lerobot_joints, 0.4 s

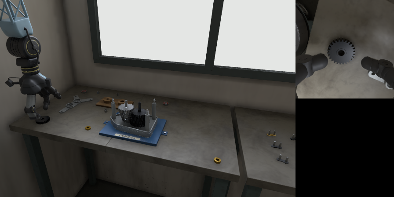R joints -75 75 -6 99 42 8 -22, 264 557 40, 2 1 -100, 59 81 2, 55, tips 0 -40 163, 30 124 157, 0 38 165, -30 125 157. Torso joints 837. Camera 147 -300 463, 57 70 -43, 78 -63 1
{"j1.pos": -75.5, "j2.pos": 74.6, "j3.pos": -6.1, "j4.pos": 99.0, "j5.pos": 42.3, "j6.pos": 7.7, "j7.pos": -21.8, "grip.pos": 36, "thumb_x.pos": 0.0, "thumb_y.pos": -40.2, "thumb_z.pos": 163.5, "index_x.pos": 30.3, "index_y.pos": 124.4, "index_z.pos": 157.0, "middle_x.pos": 0.0, "middle_y.pos": 37.8, "middle_z.pos": 165.1, "ring_x.pos": -30.3, "ring_y.pos": 124.7, "ring_z.pos": 157.0, "t1.pos": 837.2}

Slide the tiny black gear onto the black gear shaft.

{"j1.pos": -74.8, "j2.pos": 77.0, "j3.pos": -5.1, "j4.pos": 97.5, "j5.pos": 42.0, "j6.pos": 6.4, "j7.pos": -21.9, "grip.pos": 36, "thumb_x.pos": 0.0, "thumb_y.pos": -40.3, "thumb_z.pos": 163.4, "index_x.pos": 30.3, "index_y.pos": 124.1, "index_z.pos": 156.5, "middle_x.pos": 0.0, "middle_y.pos": 37.9, "middle_z.pos": 165.0, "ring_x.pos": -30.3, "ring_y.pos": 125.1, "ring_z.pos": 157.2, "t1.pos": 837.2}
